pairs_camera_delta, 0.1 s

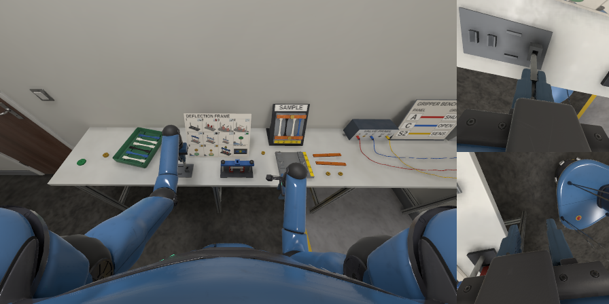R 271 210 792, 0 59 81, -4 81 -59, 40. L -268 41 904, 0 59 81, 100 -4 3, 9. Base. Head 0 54. Camera 896, 0 -59 -81

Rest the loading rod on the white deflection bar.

R: position x=+0 y=+0 z=+0 | L: position x=+6 y=-1 z=-2 rotation rx=+0.1 ry=+0.1 rz=+0.0 grip=-9 | base forward=+0 left=+0 turn_left=+0.0
